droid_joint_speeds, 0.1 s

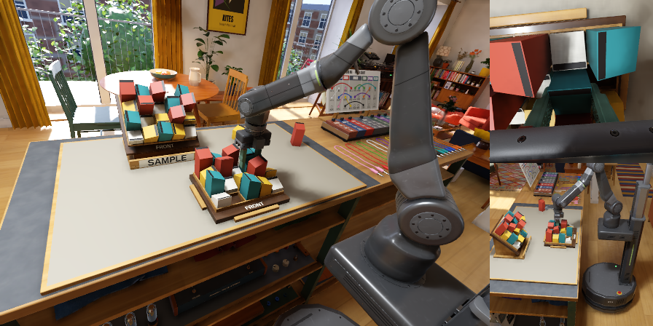R joints -34 37 87 0 56 33, 504 221 95, 0 0 -100, 1 -100 0, 44. Torso joints 488. Base. Camera -74 625 515, 71 -48 -51, -48 -87 14

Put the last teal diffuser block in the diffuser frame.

[0.00, 0.01, 0.00, 0.00, 0.00, 0.00, 0.46, 0.000, 0.000, 0.000, 0.00]
